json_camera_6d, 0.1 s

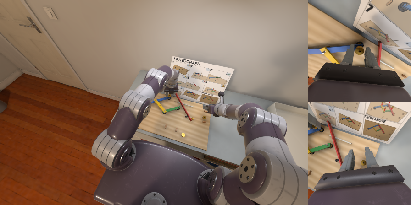R 356 28 837, -11 -8 99, 98 -15 10, 34. L 119 -56 970, 0 54 84, 100 -3 2, 33. Base. Head 19 57. Camera 842, 0 -54 -84
{"right": {"position": [0.356, 0.028, 0.837], "rotation": [-0.144, -0.985, -0.100, 0.983, -0.154, 0.100], "gripper": 0.034}, "left": {"position": [0.119, -0.056, 0.970], "rotation": [-0.036, -0.839, 0.543, 0.999, -0.031, 0.018], "gripper": 0.033}, "base": [0.000, 0.000, 0.000], "head": [0.332, 0.996]}

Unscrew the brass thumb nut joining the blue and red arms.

{"right": {"position": [0.356, 0.028, 0.837], "rotation": [-0.144, -0.985, -0.100, 0.983, -0.154, 0.100], "gripper": 0.034}, "left": {"position": [0.120, -0.056, 0.970], "rotation": [0.212, -0.820, 0.532, 0.977, 0.178, -0.115], "gripper": 0.033}, "base": [0.000, 0.000, 0.000], "head": [0.333, 0.996]}
